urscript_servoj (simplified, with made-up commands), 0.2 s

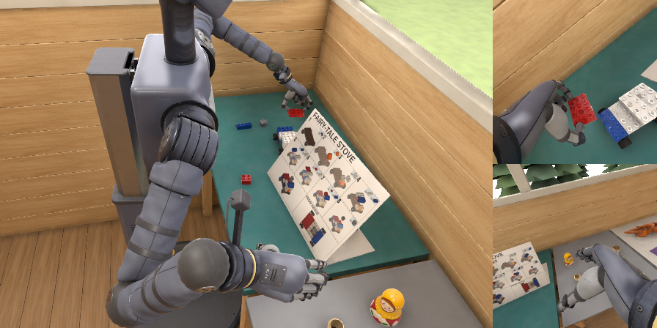R joints -29 38 88 130 -78 99 -142, 259 -441 1143, 30 64 -71, 90 -43 0, 96, tips 15 -12 123, 21 106 124, 4 106 125, -13 107 122, -28 104 102. L joints 43 87 -70 106 71 -29 29, 468 424 886, -2 -16 -99, -100 3 2, 36, tips 15 -12 112, 15 -81 112, 6 -45 63, -10 -42 56, -22 -42 51. Torso joints 732. Base. Camera 113 -822 1723, 10 74 -67, 99 -9 5
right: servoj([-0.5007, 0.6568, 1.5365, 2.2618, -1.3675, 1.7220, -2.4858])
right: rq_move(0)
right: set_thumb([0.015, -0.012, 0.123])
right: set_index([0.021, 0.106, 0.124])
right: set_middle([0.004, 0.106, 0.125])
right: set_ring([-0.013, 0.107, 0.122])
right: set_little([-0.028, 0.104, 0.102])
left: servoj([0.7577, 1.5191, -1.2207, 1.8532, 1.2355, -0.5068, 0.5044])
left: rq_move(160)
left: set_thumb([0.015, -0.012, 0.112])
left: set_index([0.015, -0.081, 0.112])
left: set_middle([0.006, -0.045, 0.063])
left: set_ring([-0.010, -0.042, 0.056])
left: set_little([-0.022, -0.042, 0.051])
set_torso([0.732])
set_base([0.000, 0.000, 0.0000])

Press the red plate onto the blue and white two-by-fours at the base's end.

right: servoj([-0.5006, 0.6575, 1.5353, 2.2622, -1.3684, 1.7212, -2.4849])
left: servoj([0.7241, 1.5595, -1.2286, 2.0303, 0.9044, -0.5730, 0.9360])
left: rq_move(200)
left: set_thumb([0.015, -0.022, 0.110])
left: set_index([0.016, -0.072, 0.110])
left: set_middle([0.006, -0.045, 0.064])
left: set_ring([-0.011, -0.043, 0.056])
left: set_little([-0.021, -0.042, 0.051])
